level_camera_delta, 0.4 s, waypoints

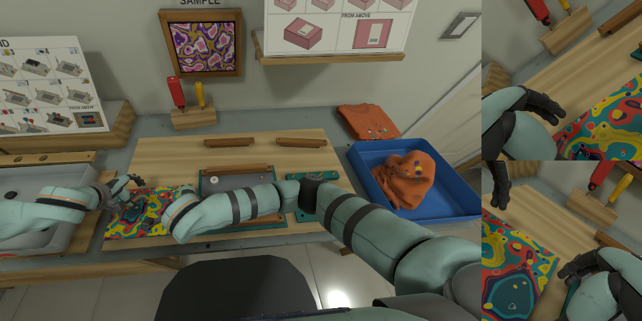R -163 509 200, -27 96 -3, -5 1 100, 62, tips 13 2 105, 18 77 106, 4 76 105. L -305 501 231, 21 98 3, 14 0 -99, 62, tips 12 -2 105, 18 -76 105, 3 -76 105. Base. Camera 580, 1 81 58, 100 -1 0

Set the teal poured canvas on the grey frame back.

R499500501500500500499t500501500i500500500m500500500 L418503456500497493501t500500500i500500500m500500500 B500500500
